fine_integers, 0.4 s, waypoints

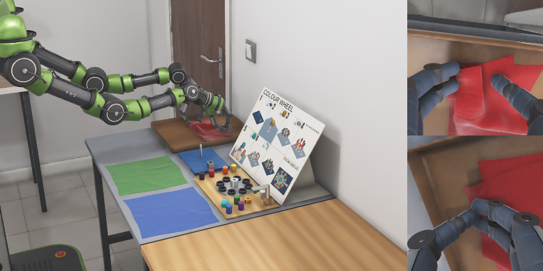R 877 -81 42, 42 1 -91, -90 6 -42, 0, tips 0 -4 144, 12 5 146, -12 4 146. L 797 90 25, -2 0 -100, 100 3 -2, 36, tips 0 27 146, 12 -26 146, -12 -26 147. Base. Camera 9 -2105 972, 33 86 -40, 93 -36 -2
87694,-8104,4220,-19095,20284,-4158,0,0,-431,14376,1151,454,14586,-1152,414,14612,79652,9003,2471,-21837,-22433,180,3598,0,2711,14556,1152,-2593,14611,-1151,-2601,14687,0,0,0

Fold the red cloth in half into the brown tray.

87694,-8096,4224,-19096,20284,-4158,0,0,-407,14443,1152,432,14579,-1151,423,14611,79696,9032,2008,-21885,-22478,40,3528,0,2712,14604,1151,-2635,14594,-1151,-2652,14596,-1,-28,0
